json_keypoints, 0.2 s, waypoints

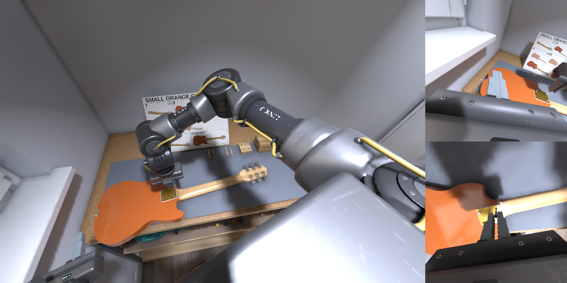R 486 -53 117, 9 -2 -100, -21 -98 0, 8. L 393 226 221, 97 -3 -26, -3 -100 0, 0. Base. Camera 118 -38 749, 58 -32 -75, -49 -87 0
{"right": {"points": [475.2, -50.8, 236.7, 488.7, -39.9, 117.2, 482.9, -66.8, 117.3]}, "left": {"points": [276.9, 229.0, 252.4, 392.5, 216.0, 221.1, 393.0, 236.0, 221.2]}, "base": [0.0, 0.0, 0.000]}

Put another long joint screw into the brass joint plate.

{"right": {"points": [477.3, -51.9, 230.8, 489.8, -44.6, 111.2, 485.3, -64.1, 111.2]}, "left": {"points": [276.7, 229.0, 253.8, 392.0, 216.1, 221.5, 392.5, 236.1, 221.6]}}
